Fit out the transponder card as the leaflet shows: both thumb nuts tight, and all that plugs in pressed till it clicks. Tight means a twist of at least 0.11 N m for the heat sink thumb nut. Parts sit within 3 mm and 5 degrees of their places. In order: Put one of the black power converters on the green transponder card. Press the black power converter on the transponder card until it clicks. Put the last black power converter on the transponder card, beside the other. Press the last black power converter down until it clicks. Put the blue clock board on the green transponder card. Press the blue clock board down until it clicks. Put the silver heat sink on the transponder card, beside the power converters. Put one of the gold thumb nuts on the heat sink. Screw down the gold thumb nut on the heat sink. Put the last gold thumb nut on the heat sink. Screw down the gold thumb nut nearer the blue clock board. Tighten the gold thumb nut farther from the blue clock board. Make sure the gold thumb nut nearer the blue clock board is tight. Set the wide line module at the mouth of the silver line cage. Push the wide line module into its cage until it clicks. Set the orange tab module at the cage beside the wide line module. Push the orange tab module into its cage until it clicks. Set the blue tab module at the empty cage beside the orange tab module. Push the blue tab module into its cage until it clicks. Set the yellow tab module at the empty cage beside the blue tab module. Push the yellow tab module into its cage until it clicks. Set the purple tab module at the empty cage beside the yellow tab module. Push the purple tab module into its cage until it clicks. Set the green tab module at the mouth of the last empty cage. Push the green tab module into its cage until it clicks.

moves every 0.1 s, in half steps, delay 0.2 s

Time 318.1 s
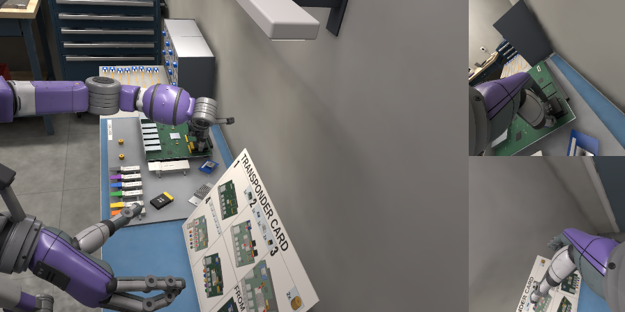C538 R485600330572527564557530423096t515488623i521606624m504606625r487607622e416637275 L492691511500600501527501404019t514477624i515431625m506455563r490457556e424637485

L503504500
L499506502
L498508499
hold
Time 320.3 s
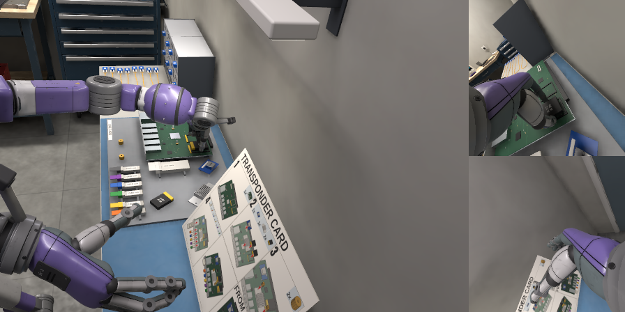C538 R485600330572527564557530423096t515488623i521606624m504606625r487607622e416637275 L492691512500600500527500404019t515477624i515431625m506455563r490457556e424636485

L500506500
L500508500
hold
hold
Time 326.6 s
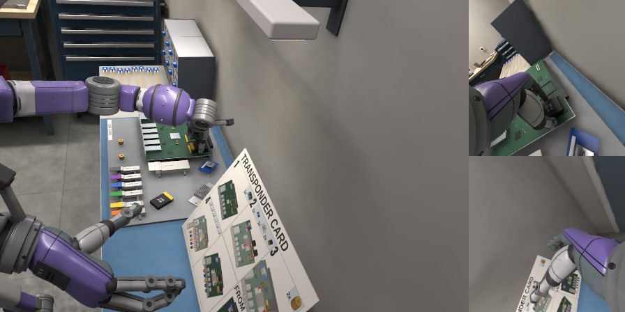C538 R485600330572527564557530423096t515488623i521606624m504606625r487607622e416637275 L492692511500600500526500403023t515479624i515427625m506456574r490460566e423637485

hold
Lt501491498i501509498m500500498r500500497
Lt501485496i502516496m500500497
Lt501484496m500500497r500500497
Lt501483496i502517496m500500497r500500497
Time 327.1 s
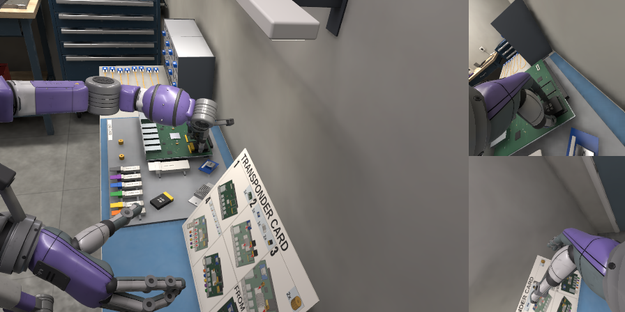C538 R485600330572527564557530423096t515488623i521606624m504606625r487607622e416637275 L492692511500600500526500403019t515477624i516430625m506456572r490460564e423637485

Lm500500497r500500497
L500498500m500500497r500500497
L500494500m500500497r500500497
L500490500
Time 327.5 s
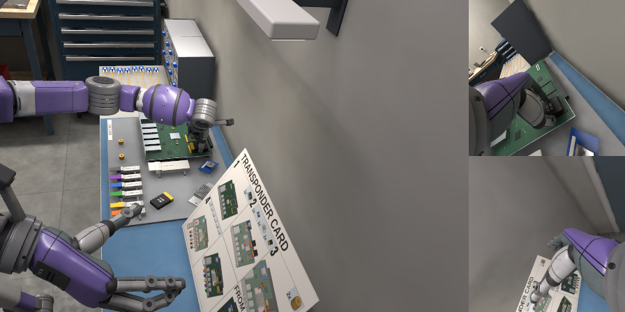C538 R485600330572527564557530423096t515488623i521606624m504606625r487607622e416637275 L492692511500600500526500403018t515476624i516430625m506456568r490460560e423637485

L500490500m500500497r500499497
L500492500
Lm500500497
Lm500499498r500499499
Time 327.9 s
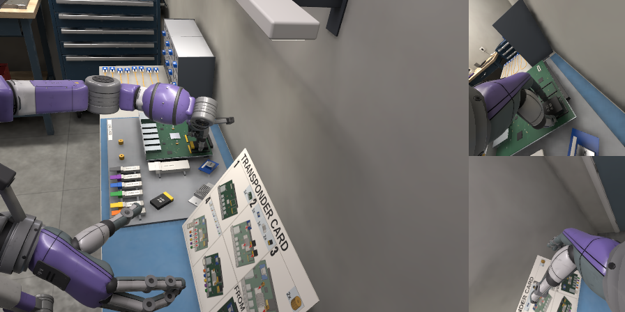C538 R485600330572527564557530423096t515488623i521606624m504606625r487607622e416637275 L492690511500600500526500403018t515476624i516430625m506456565r490459557e423637486

hold
hold
hold
L503502502497498505500
L503506502493498507500
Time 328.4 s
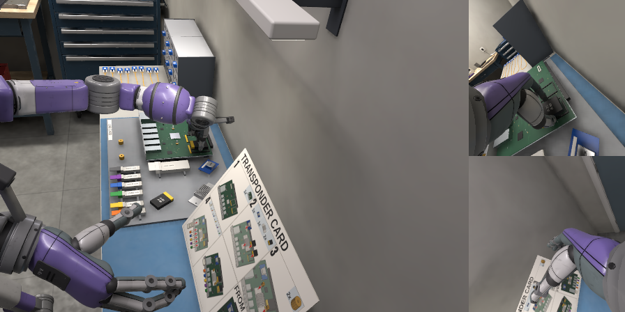C538 R485600330572527564557530423096t515488623i521606624m504606625r487607622e416637275 L492690511500600500526500403019t515476624i516430625m506455563r490458556e423636486

L503506500494498505500
L500506500
L500506500
L500508500
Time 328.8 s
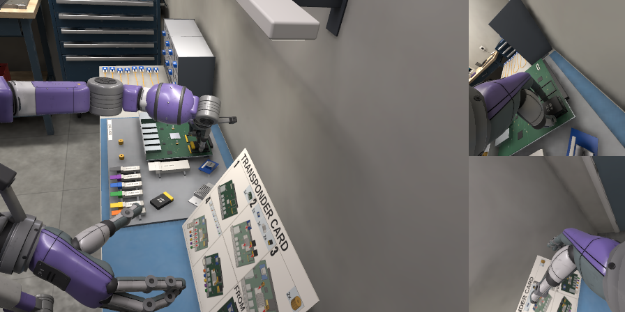C538 R485600330572527564557530423096t515488623i521606624m504606625r487607622e416637275 L492691511496600496527498404019t515476624i516430625m506455563r490458556e426636482

L500506500
hold
hold
hold
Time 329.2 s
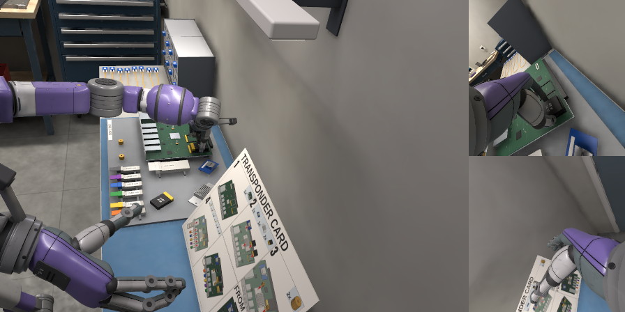C538 R485600330572527564557530423096t515488623i521606624m504606625r487607622e416637275 L492692511496600497527498404019t515477624i516430625m506455563r490458556e426636482

hold
L500498500
L500492500
L500490500
L500492500
hold
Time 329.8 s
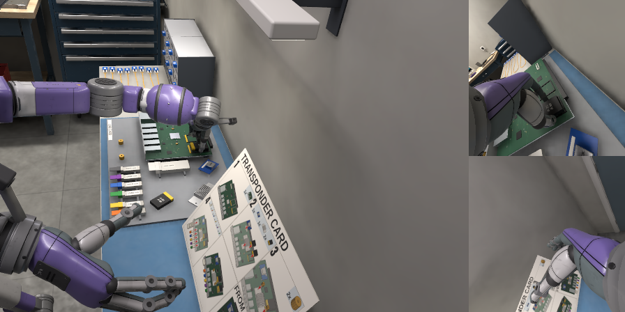C538 R485600330572527564557530423096t515488623i521606624m504606625r487607622e416637275 L492691511496600497527498404019t515476624i516430625m506455563r490458556e426636482

hold
hold
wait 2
L497500498504500498500
L495500497506500495500
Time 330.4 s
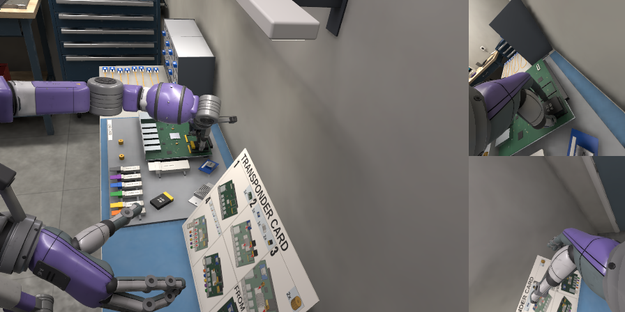C538 R485600330572527564557530423096t515488623i521606624m504606625r487607622e416637275 L492691511496600497527498404019t515476624i516430625m506455563r490458556e426636482

L494502498
L496500499502500497500
hold
hold
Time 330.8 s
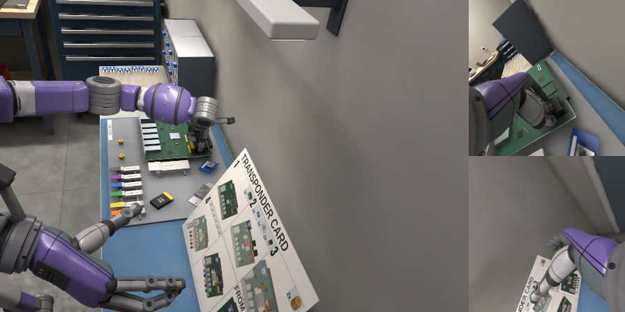C538 R485600330572527564557530423096t515488623i521606624m504606625r487607622e416637275 L492691511498600499527500404019t515476624i516430625m506455563r490458556e423637485

hold
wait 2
L503500500499500502500
L504500501497500505500
L506500502497498505500
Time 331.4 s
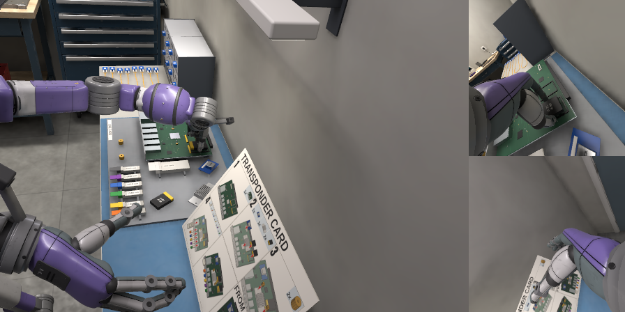C538 R485600330572527564557530423096t515488623i521606624m504606625r487607622e416637275 L491691511499600500527500404019t515476624i516430625m506455563r490458556e424637485

hold
hold
hold
hold
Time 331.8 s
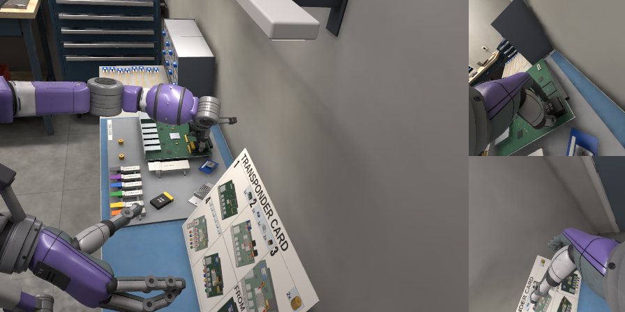C538 R485600330572527564557530423096t515488623i521606624m504606625r487607622e416637275 L492691511496600498528499404019t515476624i516430625m506455563r490458556e426636482

hold
Lt502483496r499499500
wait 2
L498500499501502498500
L496500499502502497500
L494500498502500497500
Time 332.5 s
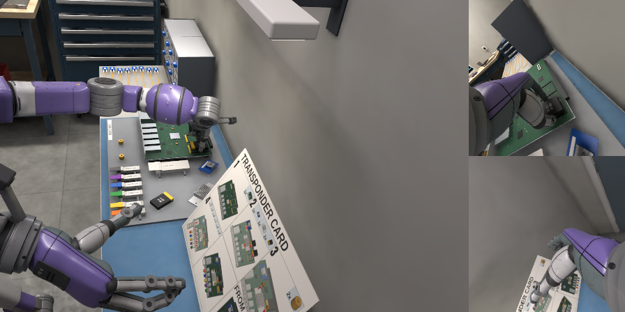C538 R485600330572527564557530423096t515488623i521606624m504606625r487607622e416637275 L492691511497600498528499404019t515476624i516430625m506455563r489457556e425636483

L497500498502500497500
hold
hold
hold
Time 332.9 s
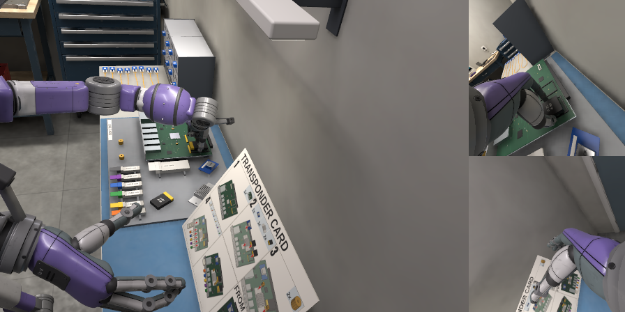C538 R485600330572527564557530423096t515488623i521606624m504606625r487607622e416637275 L491691511499600500527500404019t516476624i516430625m506455563r489457556e423637485

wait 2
L503500502498500503500
L505500503497500505500
L504500501
L503502500
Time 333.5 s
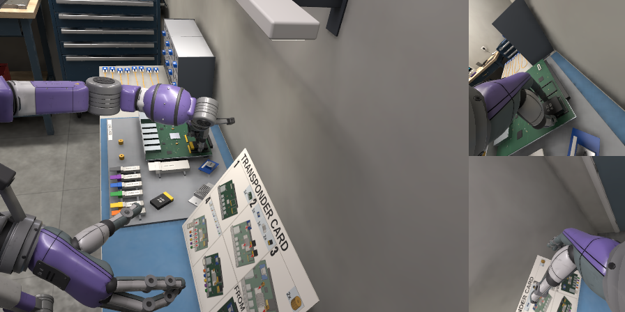C538 R485600330572527564557530423096t515488623i521606624m504606625r487607622e416637275 L492691511497600499527500404019t515476624i516430625m506455563r489457556e425637484

L499504502
L499506502
hold
hold
